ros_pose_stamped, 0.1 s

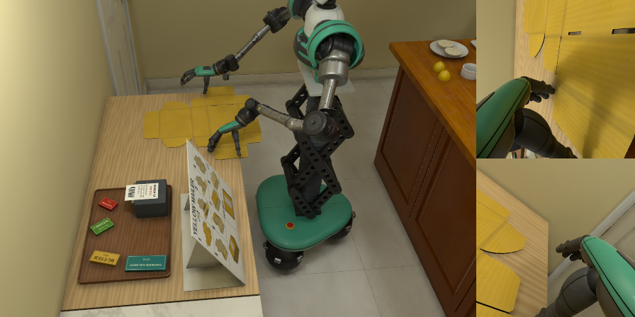R 541 -209 920, 47 -3 -88, 88 -5 47, 96, tips 14 -12 123, 21 106 124, 4 106 125, -13 107 122, -28 104 102. L 421 250 899, 16 56 -81, -92 38 8, 96, tips 15 12 123, 21 -106 124, 4 -106 125, -13 -107 122, -28 -104 102. Base. Camera 501 1681 2126, -7 -75 -66, -100 9 0
right_pose: {position: {x: 0.5408, y: -0.2087, z: 0.9202}, orientation: {x: 0.706, y: 0.665, z: 0.166, w: 0.178}}
right_gripper: {position: 0.0960}
right_thumb: {thumb_x: 0.0135, thumb_y: -0.0115, thumb_z: 0.1228}
right_index: {index_x: 0.0211, index_y: 0.1057, index_z: 0.1242}
right_middle: {middle_x: 0.0040, middle_y: 0.1062, middle_z: 0.1253}
right_ring: {ring_x: -0.0125, ring_y: 0.1067, ring_z: 0.1216}
right_little: {little_x: -0.0281, little_y: 0.1044, little_z: 0.1022}
left_pose: {position: {x: 0.4208, y: 0.2500, z: 0.8991}, orientation: {x: -0.518, y: 0.800, z: 0.199, w: 0.230}}
left_gripper: {position: 0.0960}
left_thumb: {thumb_x: 0.0151, thumb_y: 0.0121, thumb_z: 0.1230}
left_index: {index_x: 0.0211, index_y: -0.1058, index_z: 0.1241}
left_middle: {middle_x: 0.0040, middle_y: -0.1062, middle_z: 0.1253}
left_ring: {ring_x: -0.0125, ring_y: -0.1069, ring_z: 0.1215}
left_little: {little_x: -0.0281, little_y: -0.1044, little_z: 0.1022}
base: {forward: 0.0000, left: 0.0000, turn_left: 0.000}

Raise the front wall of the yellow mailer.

right_pose: {position: {x: 0.5389, y: -0.2069, z: 0.9189}, orientation: {x: 0.702, y: 0.669, z: 0.167, w: 0.178}}
right_thumb: {thumb_x: 0.0155, thumb_y: -0.0146, thumb_z: 0.1218}
right_index: {index_x: 0.0211, index_y: 0.1056, index_z: 0.1243}
right_middle: {middle_x: 0.0039, middle_y: 0.1062, middle_z: 0.1253}
right_ring: {ring_x: -0.0126, ring_y: 0.1067, ring_z: 0.1216}
right_little: {little_x: -0.0282, little_y: 0.1043, little_z: 0.1022}
left_pose: {position: {x: 0.4123, y: 0.2495, z: 0.8978}, orientation: {x: -0.519, y: 0.798, z: 0.204, w: 0.227}}
left_thumb: {thumb_x: 0.0151, thumb_y: 0.0120, thumb_z: 0.1231}
left_index: {index_x: 0.0215, index_y: -0.1029, index_z: 0.1251}
